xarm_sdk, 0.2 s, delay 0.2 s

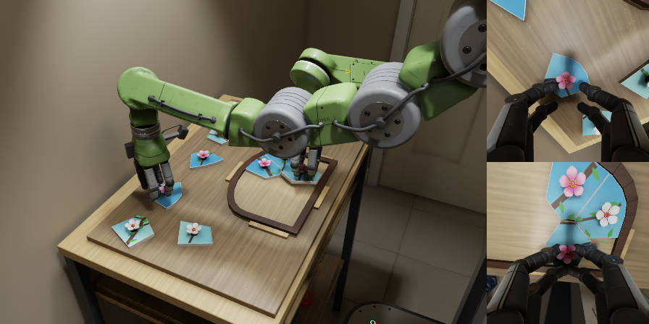R 370 -1 896, 0 0 -100, 13 -99 0, 13, tips 19 -15 146, 18 14 146, -18 5 142, -18 -6 142. L 653 205 895, 0 0 -100, -82 57 -1, 33, tips 18 24 146, 18 -24 146, -18 -24 147, -18 24 146. Base. Camera 112 830 1566, 36 -71 -60, -90 -44 -2
right.set_servo_cartesian([370.0, -1.2, 895.8, 180.0, 0.2, 7.4])
right.set_gripper_position(91)
right.move_thumb(18.7, -15.3, 145.9)
right.move_index(18.4, 14.2, 145.5)
right.move_middle(-18.4, 5.2, 142.3)
right.move_ring(-18.4, -5.7, 142.5)
left.set_servo_cartesian([653.2, 204.8, 895.0, -179.6, -0.1, -124.7])
left.set_gripper_position(220)
left.move_thumb(18.5, 24.4, 146.3)
left.move_index(18.4, -24.2, 146.4)
left.move_middle(-18.4, -24.0, 147.0)
left.move_ring(-18.4, 23.9, 146.4)
base.move(0.0, 0.0, 0.0)

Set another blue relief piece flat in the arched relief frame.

right.set_servo_cartesian([371.2, -1.7, 895.2, 180.4, 0.3, 7.9])
right.set_gripper_position(1)
right.move_thumb(18.7, 1.4, 138.1)
right.move_index(20.4, -8.8, 134.5)
right.move_middle(-18.4, -8.6, 135.4)
right.move_ring(-18.4, 8.2, 135.5)
left.set_servo_cartesian([656.8, 204.1, 893.0, -179.7, -0.1, -124.7])
left.set_gripper_position(218)
left.move_thumb(18.5, 24.3, 146.2)
left.move_index(18.4, -23.6, 146.6)
left.move_middle(-18.4, -23.9, 147.0)
left.move_ring(-18.4, 24.3, 146.3)
